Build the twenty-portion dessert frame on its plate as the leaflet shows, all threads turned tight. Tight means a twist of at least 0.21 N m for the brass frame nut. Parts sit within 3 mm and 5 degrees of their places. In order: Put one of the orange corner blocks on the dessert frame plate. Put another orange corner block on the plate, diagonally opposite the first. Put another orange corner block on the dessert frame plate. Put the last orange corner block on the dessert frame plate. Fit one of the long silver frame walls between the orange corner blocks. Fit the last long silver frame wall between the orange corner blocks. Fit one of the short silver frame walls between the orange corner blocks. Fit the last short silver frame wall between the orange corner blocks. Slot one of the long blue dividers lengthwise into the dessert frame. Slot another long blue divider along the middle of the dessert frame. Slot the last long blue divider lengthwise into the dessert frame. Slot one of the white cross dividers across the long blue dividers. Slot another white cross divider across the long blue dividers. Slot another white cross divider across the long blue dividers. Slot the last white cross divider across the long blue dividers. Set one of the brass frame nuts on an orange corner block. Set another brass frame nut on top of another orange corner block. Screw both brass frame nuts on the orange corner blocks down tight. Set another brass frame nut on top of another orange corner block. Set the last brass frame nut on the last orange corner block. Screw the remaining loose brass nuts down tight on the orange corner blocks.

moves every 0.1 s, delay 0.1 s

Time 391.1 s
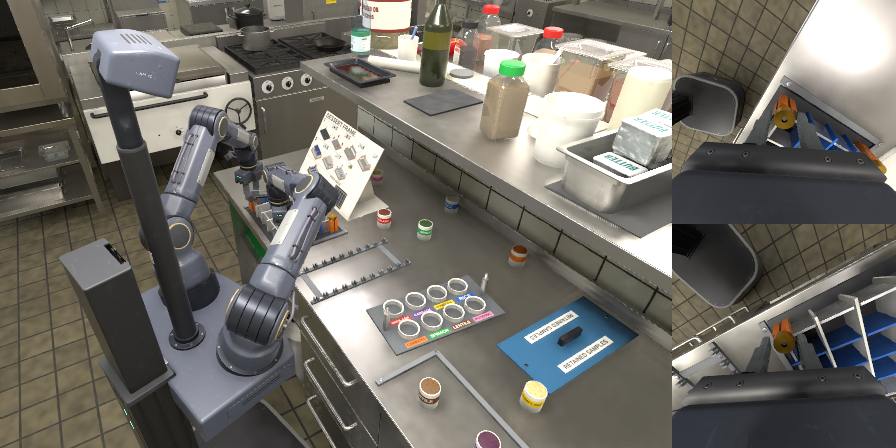C536 R452739563500600499464501593038e486659496 L418739621499600500533500594038e409636557

R500499499501443500500e508511501 L500499499500443500500
R500500498501442501500 L500499498500443500500
R500500498500446500487 L500499498501446500487
R500499499500466500500 L500499499501465500500
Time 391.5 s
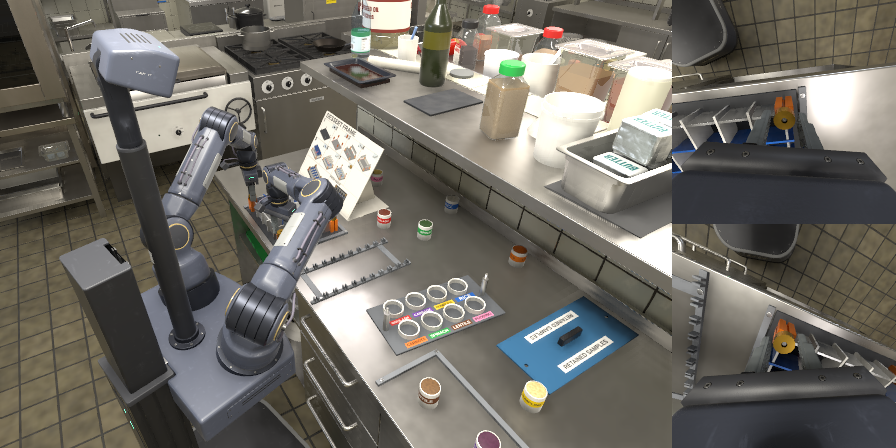C536 R452740563500600500407500536038e489663496 L418739621500600500452500588038e416637555

R499499499500485500500 L499499499500485500500
R500499499500496500500 L500499499500497500500
hold
hold
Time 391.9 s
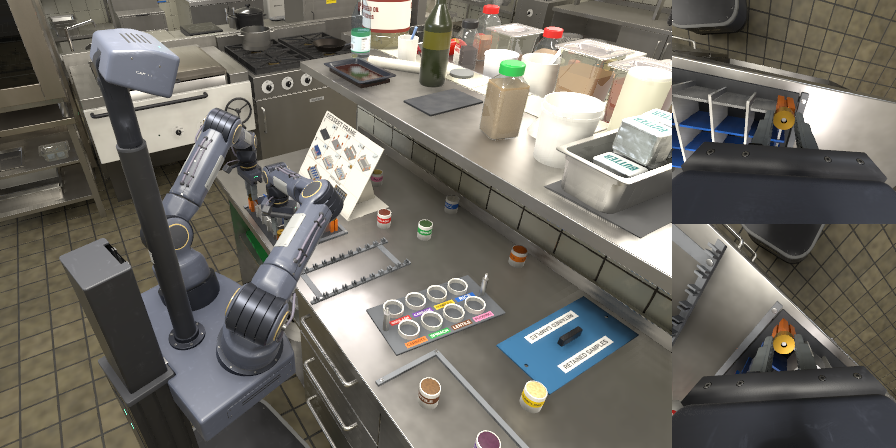C536 R452740563500600499403500522029e489663496 L418740621500600500440500580029e417638555

R500499498501524500500 L500499498500524500495
R500499498501549500495e498495499 L500499498500549500500
R500499498500558500500 L500499498500558500500
R500499498500557500500 L500499498500557500500
